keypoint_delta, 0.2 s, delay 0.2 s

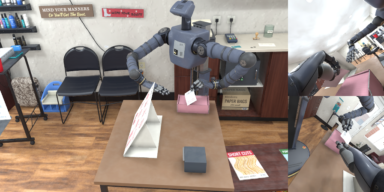R 20 937 1637, 17 98 -4, 96 -17 -21, 30, tips 56 104 74, 26 144 97, 4 154 102, -18 145 97, -40 123 85. L 280 882 1596, -83 53 -17, 52 85 10, 0, tips 15 -41 123, 23 -52 124, 6 -53 125, -10 -43 56, -22 -42 51. Base. Camera 1828, -3 49 87, 100 6 0

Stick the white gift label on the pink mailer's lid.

R516501485504499500496501505t499500500i500500500m500500500r500500500 L512502522497502523497502526t499493497i499504499m500504498r500501500l500500500 B500500500
